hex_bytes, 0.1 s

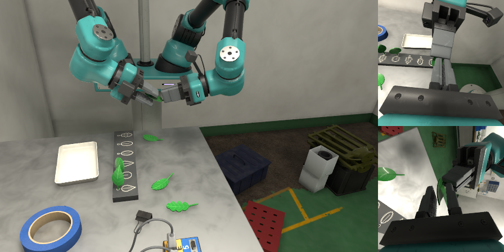R -91 340 735, 86 51 8, 51 -86 6, 22. L -48 336 743, -95 28 -11, -12 0 99, 3. Camera 504, 3 51 86, 100 -5 0

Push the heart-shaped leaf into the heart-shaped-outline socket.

800801801800800800C518008007FF800800800FFF
